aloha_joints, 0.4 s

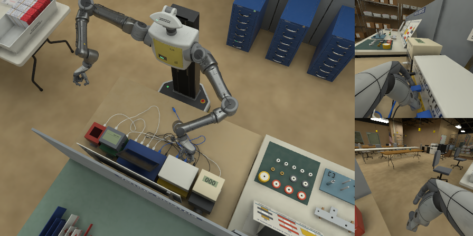R joints 117 105 -123 121 -127 54 -56, 555 -462 222, 46 26 -85, 50 -87 0, 10, tips 17 32 122, 18 70 123, 7 47 80, -11 43 71. L joints 59 66 -61 99 -147 91 -28, 700 406 111, 64 0 -77, 4 -100 3, 4, tips 18 -38 122, 18 -67 123, 7 -49 67, -11 -47 60. Torso joints 684. Base. Camera 1135 672 1838, -36 -23 -90, -45 89 -5
[1.037, 1.151, -1.066, 1.727, -2.565, 1.593, -0.488, 0.04, 0.018, -0.038, 0.122, 0.018, -0.067, 0.123, 0.007, -0.049, 0.067, -0.011, -0.047, 0.060, 2.035, 1.837, -2.154, 2.119, -2.209, 0.947, -0.979, 0.10, 0.017, 0.032, 0.122, 0.018, 0.070, 0.123, 0.007, 0.047, 0.080, -0.011, 0.043, 0.071, 0.684, 0.000, 0.000, 0.000]

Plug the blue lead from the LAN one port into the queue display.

[1.049, 1.276, -1.034, 1.938, -2.491, 1.663, -0.470, 0.10, 0.017, -0.032, 0.122, 0.018, -0.071, 0.122, 0.007, -0.047, 0.072, -0.011, -0.045, 0.064, 2.036, 1.839, -2.154, 2.120, -2.209, 0.948, -0.980, 0.09, 0.017, 0.032, 0.122, 0.018, 0.069, 0.123, 0.007, 0.047, 0.080, -0.010, 0.043, 0.070, 0.683, 0.000, 0.000, 0.000]
